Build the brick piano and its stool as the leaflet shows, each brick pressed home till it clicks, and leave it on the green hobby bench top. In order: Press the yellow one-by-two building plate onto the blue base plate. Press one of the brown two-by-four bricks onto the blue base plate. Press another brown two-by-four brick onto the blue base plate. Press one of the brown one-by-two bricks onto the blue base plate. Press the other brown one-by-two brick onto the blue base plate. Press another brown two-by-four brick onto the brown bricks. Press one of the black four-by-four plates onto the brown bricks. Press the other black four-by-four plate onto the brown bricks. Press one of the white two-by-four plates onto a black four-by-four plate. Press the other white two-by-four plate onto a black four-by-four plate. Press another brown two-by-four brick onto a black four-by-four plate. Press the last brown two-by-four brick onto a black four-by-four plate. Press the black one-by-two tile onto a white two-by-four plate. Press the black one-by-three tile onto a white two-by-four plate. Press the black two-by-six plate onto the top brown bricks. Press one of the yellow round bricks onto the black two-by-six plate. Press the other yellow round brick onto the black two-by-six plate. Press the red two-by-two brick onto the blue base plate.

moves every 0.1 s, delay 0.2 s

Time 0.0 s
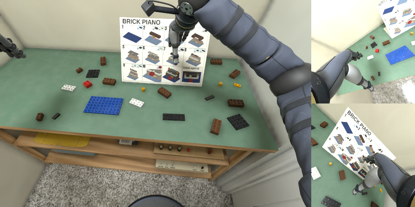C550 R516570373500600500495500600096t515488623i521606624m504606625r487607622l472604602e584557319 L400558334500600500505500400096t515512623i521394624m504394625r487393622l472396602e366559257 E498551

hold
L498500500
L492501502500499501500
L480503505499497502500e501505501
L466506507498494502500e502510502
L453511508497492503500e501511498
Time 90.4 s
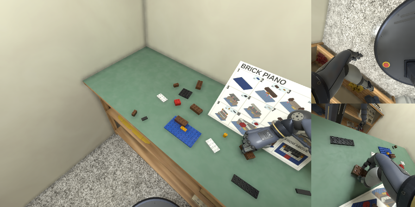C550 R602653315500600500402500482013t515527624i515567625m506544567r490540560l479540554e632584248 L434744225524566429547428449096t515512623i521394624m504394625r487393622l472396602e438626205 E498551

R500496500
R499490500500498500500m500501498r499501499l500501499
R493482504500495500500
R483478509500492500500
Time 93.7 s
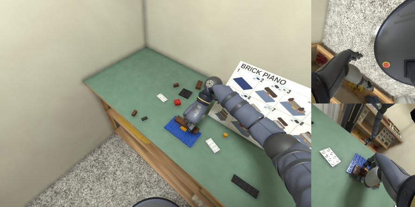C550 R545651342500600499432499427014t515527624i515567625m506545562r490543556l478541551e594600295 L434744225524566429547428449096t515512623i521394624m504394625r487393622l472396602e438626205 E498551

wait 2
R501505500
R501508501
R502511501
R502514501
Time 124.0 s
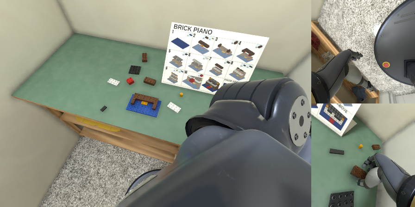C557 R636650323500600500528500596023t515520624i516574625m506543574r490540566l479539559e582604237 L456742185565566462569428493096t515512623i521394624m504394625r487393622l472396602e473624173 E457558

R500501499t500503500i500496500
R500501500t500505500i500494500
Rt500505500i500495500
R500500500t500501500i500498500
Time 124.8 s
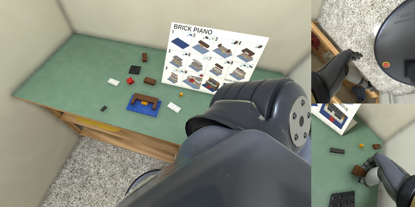C557 R636651323501600500528500596014t515526624i515567625m506543574r490540565l479539559e582604237 L456742185565566462569428493096t515512623i521394624m504394625r487393622l472396602e473624173 E457558

R500498500i503462481m500500497r500500497
R499493500500499500500t506538483m500500497r500500497l500500498
R494488504500497500500i507463482m500500497r500500497l500500498
R484485510500494500500
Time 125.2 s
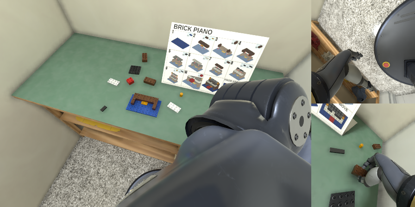C557 R636651323501600500528500596013t515527624i516567625m506543569r490540561l479540555e582604237 L456742185565566462569428493096t515512623i521394624m504394625r487393622l472396602e473624173 E457558

R473486516500491500500m500500497r500501497l500501498
R463488522500488500500e501503505
R457492526500486501500m500500497l500501498e501506509
R454494528500486501500m500501498r500501499
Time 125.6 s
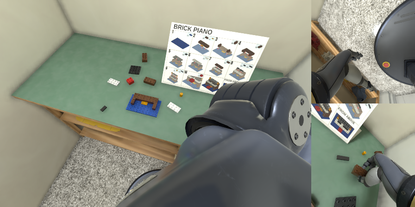C557 R627645328501600500518500598013t515527624i515567625m506543566r490541558l479540553e583603237 L456742185565566462569428493096t515512623i521394624m504394625r487393622l472396602e473624173 E457558

R454496527500486500500
R453496526500486500500
R452496525500485501500m500501499r499501499l500501499
R452497524500485501500
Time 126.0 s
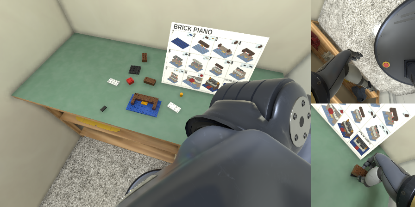C557 R608642339501600500497500600013t515527624i515567625m506544564r490542557l478541551e584605241 L456742185565566462569428493096t515512623i521394624m504394625r487393622l472396602e473624173 E457558

R451497522500486501500e502509520
R450497521500486500500e500510521
R449496518500486500500
R449496517500486500500
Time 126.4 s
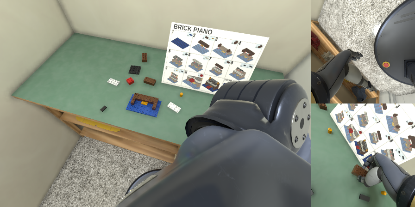C557 R586641349500600500476501597014t515527624i515567625m506545563r490542556l478542551e586608248 L456742185565566462569428493096t515512623i521394624m504394625r487393622l472396602e473624173 E457558

R449497515500485501500
R448497513501485501500
R448497511500486501500
R447496509500486500500
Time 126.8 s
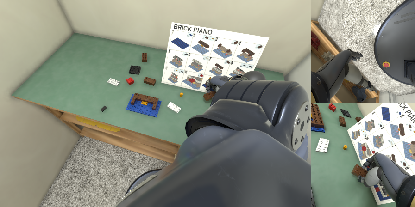C557 R567640355501600500458501591014t515527624i515567625m506545563r490542556l478542551e587611259 L456742185565566462569428493096t515512623i521394624m504394625r487393622l472396602e473624173 E457558

R447496507500486500500e494510529
R447496505500486501500e491510530
R446496504500485501500e491508531
R446497503500485501500e489507532
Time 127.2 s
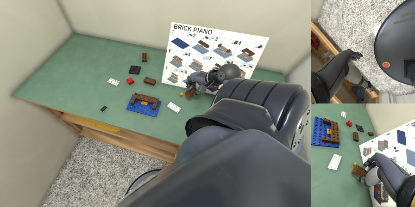C557 R541638359501600500438501578014t515527624i515567625m506545563r490542556l478542551e585615271 L456742185565566462569428493096t515512623i521394624m504394625r487393622l472396602e473624173 E457558

R447497501500486500500
R447496499500486500500
R447496497500486501500
R446497496500486501500
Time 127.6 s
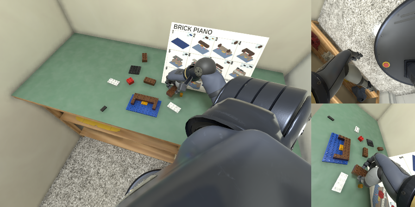C557 R518637360501600500422501563014t515527624i515567625m506545563r490542556l478542551e580618285 L456742185565566462569428493096t515512623i521394624m504394625r487393622l472396602e473624173 E457558

R446498495500486501500
R447498495500486501500e470506528
R451500495500487501500e469505524
R456502495500488501500e472503519
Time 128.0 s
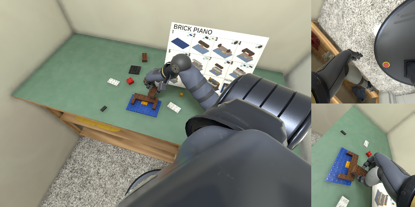C557 R495636358501600500411501545014t515527624i515567625m506545563r490542556l478542551e571620299 L456742185565566462569428493096t515512623i521394624m504394625r487393622l472396602e473624173 E457558

R465506496500490501500e477502513
R475510497500492501500
R485511498500495501500
R494509499
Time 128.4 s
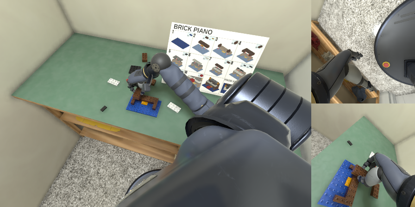C557 R478638356500600500404500529014t515527624i515567625m506545563r490542556l478542551e559622307 L456742185565566462569428493096t515512623i521394624m504394625r487393622l472396602e473624173 E457558

R500507500
R501504500
hold
hold
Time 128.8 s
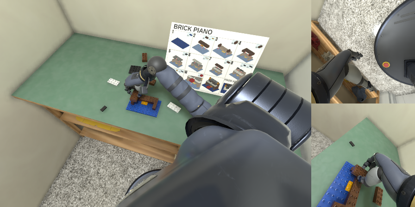C557 R475641355500600500404500527014t515527624i515567625m506545563r490542556l478542551e557622307 L456742185565566462569428493096t515512623i521394624m504394625r487393622l472396602e473624173 E457558

R500502500
R500503500
R500504499500499500500
R500504499
R500504500
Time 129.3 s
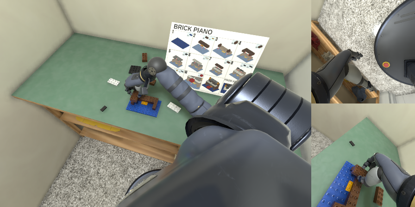C557 R475642355500600500404500527014t515527624i515567625m506545563r490542556l478542551e557622307 L456742185565566462569428493096t515512623i521394624m504394625r487393622l472396602e473624173 E457558

R500503500
R500502500
R500502500
hold
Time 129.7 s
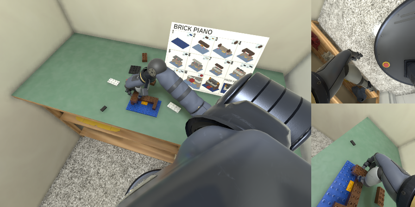C557 R475644355500600500403500526014t515527624i515567625m506545563r490542556l478542551e558622306 L456742185565566462569428493096t515512623i521394624m504394625r487393622l472396602e473624173 E457558

hold
R500505500
R501509500
R502512499499500499500
R502514500
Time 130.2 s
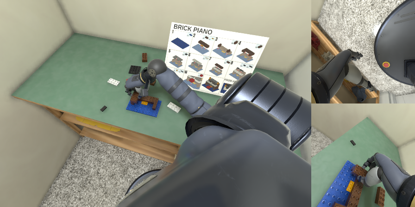C557 R475644356499600500403499526014t515527624i515567625m506545563r490542556l478542551e558623306 L456742185565566462569428493096t515512623i521394624m504394625r487393622l472396602e473624173 E457558

R502514500
hold
hold
R500506500t502520494i503480494
R499501500t500499500i500499500
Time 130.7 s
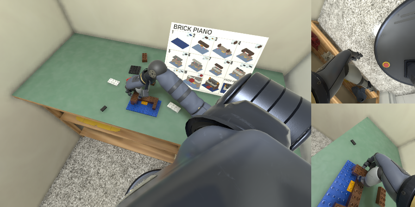C557 R475645356499600500403499526013t515528624i515567625m506545563r490542556l478542551e558623306 L456742186565566463569428493096t515512623i521394624m504394625r487393622l472396602e472624174 E457558

R499501500t500499500i500501500
R500501500t500498500i500503500
Rt500498500i500504500
Rt500493500i500506500m500499503r500499502l500499501
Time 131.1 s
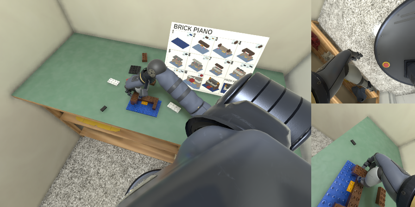C557 R475645355500600499403500526017t515525624i515568625m506545563r490542556l478542551e558622306 L456742185565566462569428493096t515512623i521394624m504394625r487393622l472396602e473624173 E457558

Rt500494500m500499506r501497503l501497503
Rt500497500i500502500m500500506r500499506l500499504
R500499500m500500506r500499504l500499503
R500495500m500499505r500500503l501499505
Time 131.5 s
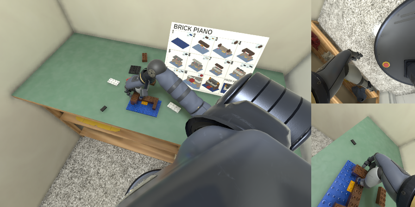C557 R475645355500600499403500526025t515519624i515575625m506544566r490541558l478541552e558622306 L456742185565566462569428493096t515512623i521394624m504394625r487393622l472396602e473624173 E457558

R500490500t500498500i500502500m500499504r500500502
R500482500m500500502r500500502l501500504
R500474500m500500501r500500502l500500502
R500469500m500500501r500500502e493496512
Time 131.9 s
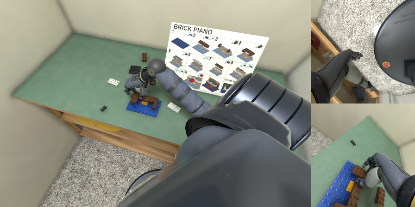C557 R475643355500600499403500526026t515519624i515575625m506543573r490540563l479539558e558622307 L456742185565566462569428493096t515512623i521394624m504394625r487393622l472396602e473624173 E457558

R500467500r500500502e491496513
R499471500
R500477500
R500484500
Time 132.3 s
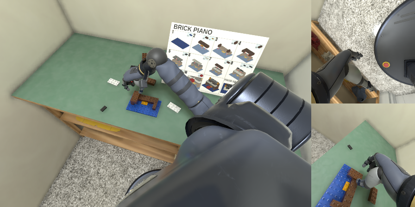C557 R475631355500600499403500526028t515517624i515577625m506543574r490540565l479539560e555621312 L456742185565566462569428493096t515512623i521394624m504394625r487393622l472396602e473624173 E457558

R500490500
hold
R500499500
hold
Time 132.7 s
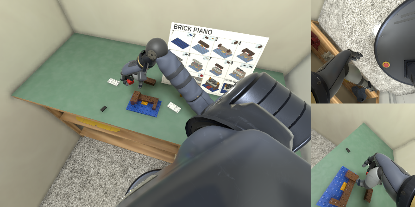C557 R475623355500600499403500526028t515517624i515577625m506543574r490540566l479539560e553619316 L456742185565566462569428493096t515512623i521394624m504394625r487393622l472396602e473624173 E457558

hold
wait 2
Re513492509
Re526482519
Re531476524
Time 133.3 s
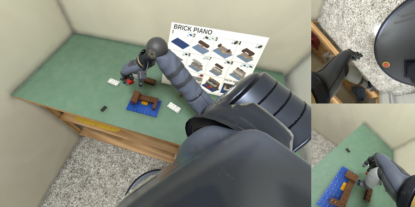C557 R475623355500600499403500526028t515517624i515577625m506543574r490540566l479539560e553619316 L456742185565566462569428493096t515512623i521394624m504394625r487393622l472396602e473624173 E457558

Re529473524
Re527471523
Re524469522
Re521468521
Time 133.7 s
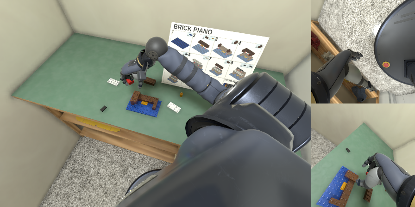C557 R475623355500600499403501526028t515517624i515577625m506543574r490540566l479539560e564610326 L456742185565566462569428493096t515512623i521394624m504394625r487393622l472396602e473624173 E457558

Re518467520
Re515467519
Re511474513
hold
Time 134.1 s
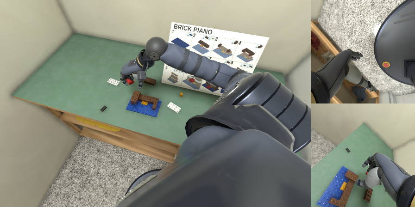C557 R475623355500600499403501526028t515517624i515577625m506543574r490540566l479539560e573596335 L456742185565566462569428493096t515512623i521394624m504394625r487393622l472396602e473624173 E457558

hold
hold
hold
B500500494
B500500480
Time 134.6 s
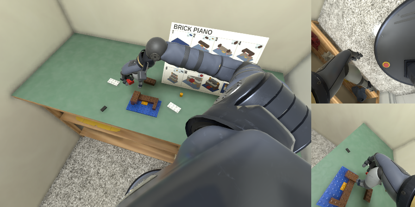C557 R475623355500600499403500526028t515517624i515577625m506543574r490540566l479539560e576589339 L456742185565566462569428493096t515512623i521394624m504394625r487393622l472396602e473624173 E457558

R501500500 B500500462
B500500447
R502500500 B500500439
B500500438
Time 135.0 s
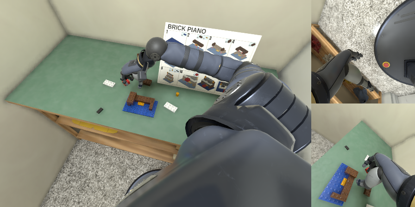C557 R475623355500600499403500526028t515517624i515577625m506543574r490540566l479539560e578589337 L456742185565566462569428493096t515512623i521394624m504394625r487393622l472396602e472624174 E457558

L499500500 B500500445
B500500459
B500500477
R499500500 L501500499
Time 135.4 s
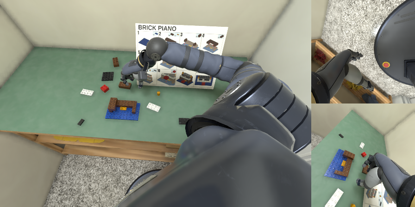C557 R475623355500600499403500526028t515517624i515577625m506543574r490540566l479539560e578589337 L456742185565566462569428493096t515512623i521394624m504394625r487393622l472396602e471624173 E457558

R498500500
hold
hold
hold
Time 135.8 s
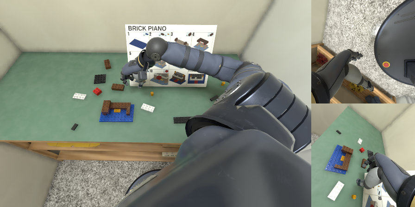C557 R475623355500600499403500526028t515517624i515577625m506543574r490540566l479539560e576589338 L456742185565566462569428493096t515512623i521394624m504394625r487393622l472396602e473624173 E457558

R503500501500502500500
R506499502500504500500
R512499504500508500500
R518499507499512500500
